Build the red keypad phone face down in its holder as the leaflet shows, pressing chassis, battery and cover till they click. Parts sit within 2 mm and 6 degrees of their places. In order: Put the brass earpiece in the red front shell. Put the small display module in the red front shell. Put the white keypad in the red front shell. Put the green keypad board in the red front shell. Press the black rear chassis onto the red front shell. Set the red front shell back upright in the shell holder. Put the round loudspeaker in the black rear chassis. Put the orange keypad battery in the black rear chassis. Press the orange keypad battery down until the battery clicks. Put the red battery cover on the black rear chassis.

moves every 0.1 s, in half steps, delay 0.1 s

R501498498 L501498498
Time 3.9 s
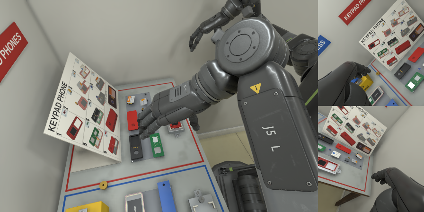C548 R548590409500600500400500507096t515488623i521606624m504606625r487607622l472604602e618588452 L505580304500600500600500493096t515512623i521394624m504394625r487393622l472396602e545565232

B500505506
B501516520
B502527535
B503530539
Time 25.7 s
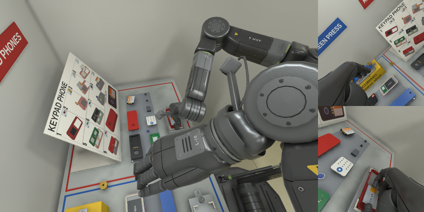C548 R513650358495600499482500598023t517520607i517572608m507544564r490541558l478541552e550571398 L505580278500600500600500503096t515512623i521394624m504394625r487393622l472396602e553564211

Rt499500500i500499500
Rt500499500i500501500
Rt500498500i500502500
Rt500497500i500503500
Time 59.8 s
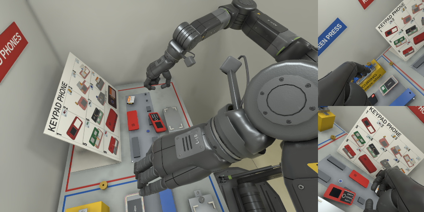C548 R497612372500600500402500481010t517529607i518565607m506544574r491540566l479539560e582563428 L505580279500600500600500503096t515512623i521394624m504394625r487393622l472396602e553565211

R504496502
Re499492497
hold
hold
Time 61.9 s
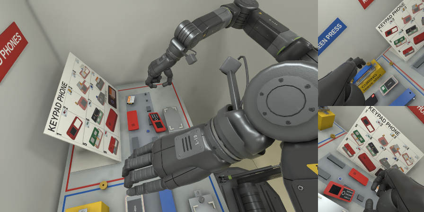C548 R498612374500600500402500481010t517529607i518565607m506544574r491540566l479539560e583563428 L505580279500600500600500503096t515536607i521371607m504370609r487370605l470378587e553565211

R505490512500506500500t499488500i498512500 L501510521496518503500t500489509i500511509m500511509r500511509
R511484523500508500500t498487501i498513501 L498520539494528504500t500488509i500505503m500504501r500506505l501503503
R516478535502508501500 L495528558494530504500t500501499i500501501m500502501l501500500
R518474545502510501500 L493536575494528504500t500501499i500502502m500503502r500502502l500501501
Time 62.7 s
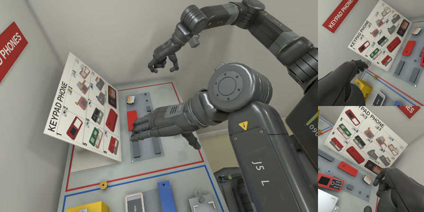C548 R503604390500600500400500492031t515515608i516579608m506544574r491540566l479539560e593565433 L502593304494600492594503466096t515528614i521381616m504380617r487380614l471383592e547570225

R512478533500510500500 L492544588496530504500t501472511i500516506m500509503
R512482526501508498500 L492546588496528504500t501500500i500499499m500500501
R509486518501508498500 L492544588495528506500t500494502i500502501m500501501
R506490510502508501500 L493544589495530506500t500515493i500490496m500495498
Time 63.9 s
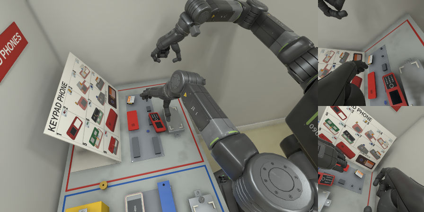C548 R506599398500600500400500502031t515515608i516579608m506544574r491540566l479539560e597567435 L496629359478597487552501414096t515525616i521381616m504380618r487380614l471383593e546580269

R504498497 L502566505496526504500
L502550501496520503500
L503536499
L504520497
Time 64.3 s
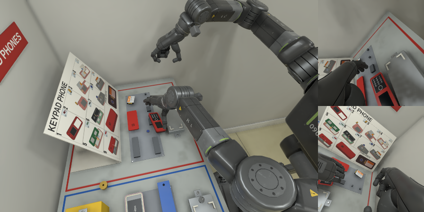C548 R506599398500600500400500502031t515515608i516579608m506544574r491540566l479539560e598567435 L495642361473596488537499407096t515525616i521381616m504380618r487380614l471383593e547589272

L502506496
hold
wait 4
L504494496
hold
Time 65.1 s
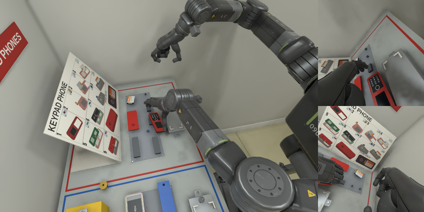C548 R506599398500600500400500502031t515515608i516579608m506544574r491540566l479539560e598567435 L496644361474596488537499407096t515525616i521381616m504380618r487380614l471383593e548591272

L502496496
hold
hold
L499514497501500503500
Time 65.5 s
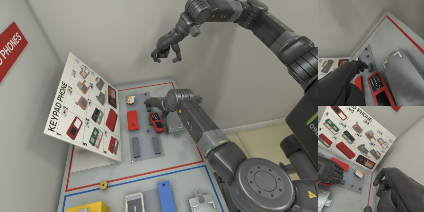C548 R506599398500600500400500502031t515515608i516579608m506544574r491540566l479539560e598567435 L496644361473596488537499407096t515525616i521381616m504380618r487380614l471383593e547591272

L494528495
L492532494502502501500
L493526496502502501500
L499516497
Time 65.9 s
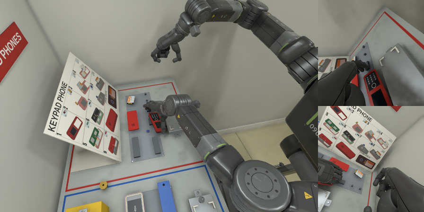C548 R506599398500600500400500502031t515515608i516579608m506544574r491540566l479539560e598567435 L494650360472596489536500407096t515525616i521381616m504380618r487380614l471383593e548594272

hold
hold
hold
Lt500496503i500505504m500506504r500507504l500504504
Lt500489507i500511507m500512507r500512507l501509508
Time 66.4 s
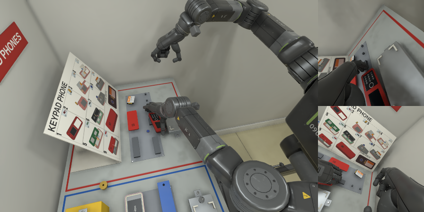C548 R506599398500600500400500502031t515515608i516579608m506544574r491540566l479539560e598567435 L494652360472595489536500407096t515525616i521381616m504380618r487380614l471383593e548595272

Lt500489507i500513508m500513507r500513507l501510508
Li500508504m500506503r500505503l501509507
Li500502501r500505502l500505503
Lt501488504i500505502r500504501l500504503
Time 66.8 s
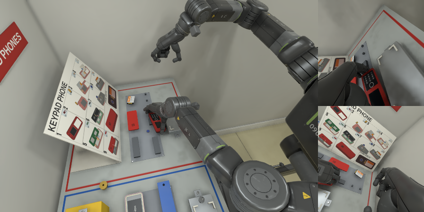C548 R506599398500600500400500502031t515515608i516579608m506544574r491540566l479539560e598567435 L494651360472595489536500407096t515517621i521390622m504391624r487392621l472393601e548595272

Lt501480505i500509503m500504500
Lt501475506i500513504m500506501
hold
Li499514504m500507501r500501500
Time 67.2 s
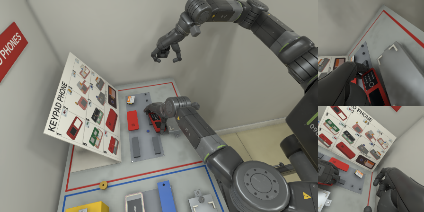C548 R506599398500600500400500502031t515515608i516579608m506544574r491540566l479539560e598567435 L494651360472595489536500407096t515515622i521390622m504391624r488396622l472397603e548595272

hold
L501500498
hold
L501496498
L501490498
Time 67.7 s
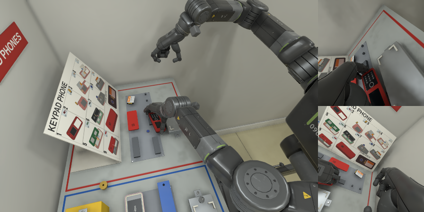C548 R506599398500600500400500502031t515515608i516579608m506544574r491540566l479539560e598567435 L494651360472595489536500407096t515515622i521391623m504391624r488397622l472398603e548595272

L501480498
L502470496
L504458497499504506500
L507448499494514517500
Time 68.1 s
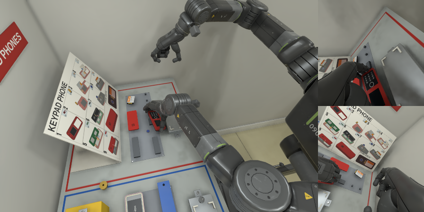C548 R506599398500600500400500502031t515515608i516579608m506544574r491540566l479539560e598567435 L493647360472595489536500407096t515515622i521391622m504391624r488397622l472398603e548594272

L510442498489522526500
L509440496486528531500
L509440496485530535500
L510440494486530536500
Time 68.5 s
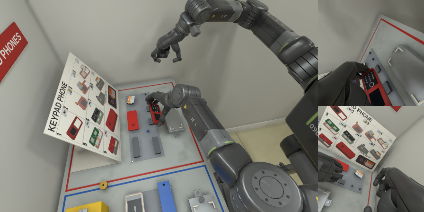C548 R506599398500600500400500502031t515515608i516579608m506544574r491540566l479539560e598567435 L494634360451586489519498402096t515514622i521391622m504391624r488397622l472398603e546587268

L513442493486530536500
L513440491485530535500e495478479
L514440489485530535500t499478505
L513442487486530536500
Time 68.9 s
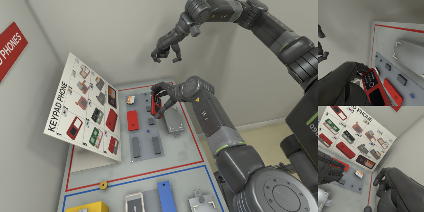C548 R506599398500600500400500502031t515515608i516579608m506544574r491540566l479539560e598567435 L496621359427568494497489401096t515514622i521390622m504391624r488397622l472398603e544580262

R501496494494498495500 L517444484486532536500
R500498487483498485500 L522446480485532535500
R500498478475496478500 L527450473485530535500
R501500467472496475500 L532460467486530536500
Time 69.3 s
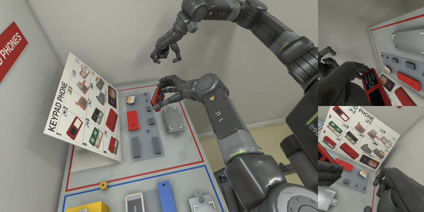C548 R506599396508599492400508500031t515515608i516579608m506544574r491540566l479539560e596566435 L499608356411546508479475406096t514515622i521391622m504391624r488397622l472398603e544573254

R501500453472496475500e468482484 L538472461486530536500
R502500443472496475500e466484483 L542486456485530535500
R503500437472496475500e464490482 L541496458485530535500
R504502435471496477500e463494481 L538502461486530536500
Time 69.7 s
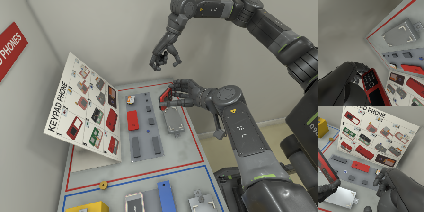C548 R507599385527592472404526493031t515515608i516579608m506544574r491540566l479539560e589563432 L507602348406522526467457416096t514515622i521391622m504391624r488397622l472398603e544567241

R504504435473498478500e469494482 L533504465486530536500
R503502432474498476500e463498479 L529502470485530535500
R504502430472496475500e462504478 L523502471485530535500
R504502430471496477500 L519502476486530536500
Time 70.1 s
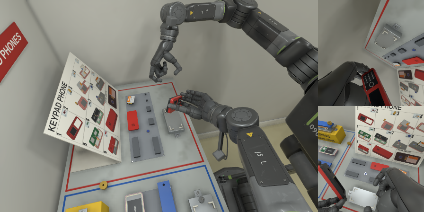C548 R508600371542580457409539486031t515515608i516579608m506544574r491540566l479539560e581562427 L513603342410503543463441428096t514515622i521391622m504391624r488397622l472398603e546567230

R504504435471496477500 L514502480486530536500
R504504439472496475500 L511500483485530535500
R503504445472496475500 L506498488489524526500
R503504450471496477500 L504498493495512513500t501479505i500514504m500507502
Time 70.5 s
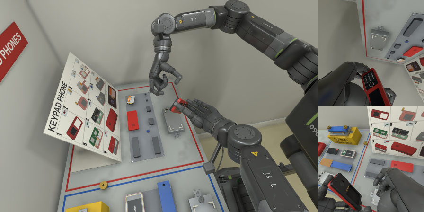C548 R509600355558557442420553471031t515515608i516579608m506544574r491540566l479539560e573564422 L517603339426485566467423445096t514514622i521390622m504391624r488397622l472398603e548566222

R504504457473498478500 L501498498498502504500
R504504466474498476500
R502504474472496475500
R501504480471496477500 L502498496
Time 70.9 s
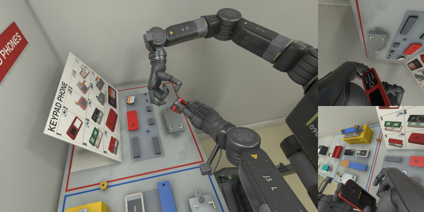C548 R509601347567535435430559459031t515515608i516579608m506544574r491540566l479539560e567570419 L517603339429483568468421447096t514515622i521391622m504391624r488397622l472398603e548565221

R503502486478498482500e486518488
Re492506494
hold
hold
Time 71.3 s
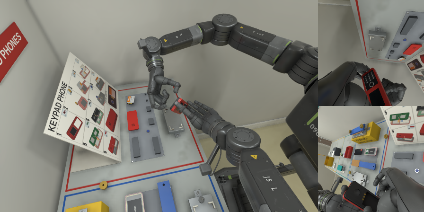C548 R509601344572516432438560449031t515515608i516579608m506544574r491540566l479539560e564574416 L517603338428484568468421447096t515515622i521391622m504391624r488397622l472398603e549565221

R501498498500500500500
hold
hold
hold
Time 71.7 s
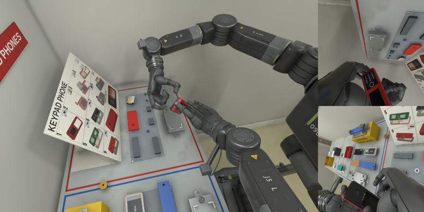C548 R509601344572516432438560449031t515515608i516579608m506544574r491540566l479539560e564574416 L517603338428484568468421447096t515515622i521391622m504391624r488397622l472398603e549565221

hold
R504498497
R504498497
R504498497
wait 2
R509498491
R516500486
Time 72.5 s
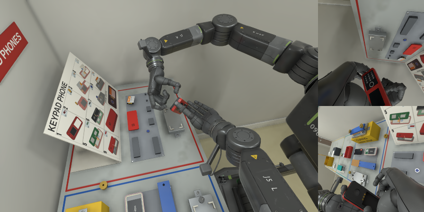C548 R509601344572516432438560449031t515515608i516579608m506544574r491540566l479539560e564574416 L517603338428484568468421447096t515515622i521391622m504391624r488397622l472398603e549565221

R521500481499500497500
R522500480
R519502480
R514500485
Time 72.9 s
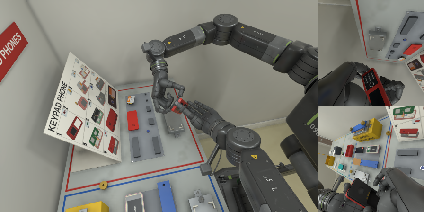C548 R513602340572515432439560448031t515515608i516579608m506544574r491540566l479539560e565575418 L517603338428484568468421447096t515515622i521391622m504391624r488397622l472398603e549565221

hold
R504498497
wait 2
Rt501502499i501497499
Rt501504499i501495499
Rt501504499
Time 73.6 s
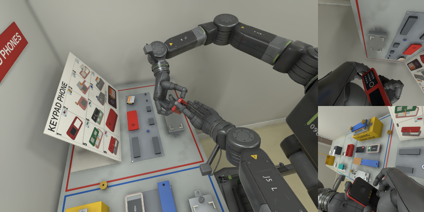C548 R514602339572515432439560448030t515516607i516578608m506544574r491540566l479539560e566575418 L517603338428484568468421447096t515515622i521391622m504391624r488397622l472398603e549565221

Rt501505499i500495500
Rt501504500i499500500
Rt500499500i500499500
Rt500503499i501495498m500500499r500500499l500500499
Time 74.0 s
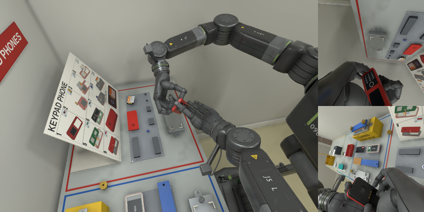C548 R514602339572515432439560448024t516519607i516575608m506544574r491540566l479539560e566575418 L517603338428484568468421447096t515515622i521391622m504391624r488397622l472398603e549565221

Rt500507498i501490497m500500497r500500497l500500497
Rt501511497i502489496
Rm500500497r500500497
Ri502488496m500500497r499500497l501501498
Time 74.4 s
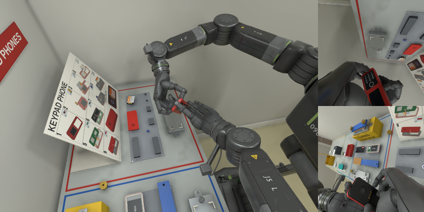C548 R514602339572515432439560448025t516519607i516574607m506544572r491540564l479539557e566575418 L517603338428484568468421447096t515515622i521391622m504391624r488397622l472398603e549565221

Rm500500497l501501498
Rm500500497r500500497l501501498
Rm500500497r500501497l500500498 Lt501485504i499511504m500505501
Lt500495501i500504501m500502500
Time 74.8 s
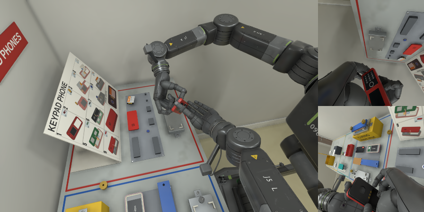C548 R514602339572515432439560448024t517519607i517574607m506544568r490540561l479540555e566575418 L517603338428484568468421447096t515515622i521391623m504391624r488397622l472398603e549565221

Rm500500497r500501497l500500498 Lt500501500i500500499m500499500r500499500
Lt500501499i500499499m500499499r500498500l500498499
Lt500502499i500498499m500498499r500497500l500497498
Rm500501498r499501499l500501498 Lt500502499i500497499m500497498r500497500l500497498
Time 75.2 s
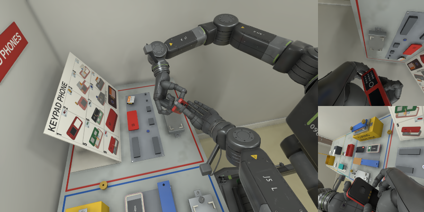C548 R514602339572515432439560448024t517519607i517574607m506544565r490541557l479540553e566575418 L517603338428484568468421447096t515517621i521390621m504390624r488396622l472397603e549565221

Lt500506496i500495497m500494497r500493497l500496497
Lt500508495i500493495m500492495r500489494l500492494
Rr500501499 Lt499506496i500495497m500494496r500490494
Lt500503498m500497497r500493495l500493495
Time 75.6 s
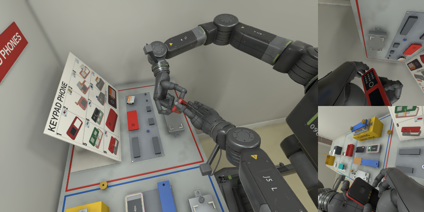C548 R514602339572515432439560448025t517519607i517574607m506545563r490542556l478541551e566575418 L517603338428484568468421447096t515522618i521385619m504384621r487389619l473395602e549565221

hold
Li500501500r500498499l499496497
Ll499495496
hold
